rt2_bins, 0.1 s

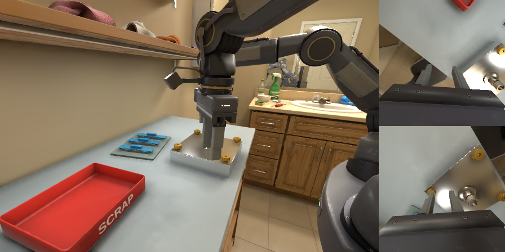R 574 69 106, -1 0 -100, -94 33 1, 34. L 385 296 134, 0 0 -100, 82 -58 0, 48. Base. Camera 185 593 301, 63 -71 -31, -74 -68 3

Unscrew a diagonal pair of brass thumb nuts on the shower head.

0 136 128 123 128 128 109 176 132 113 121 128 127 87 176 128 128 128
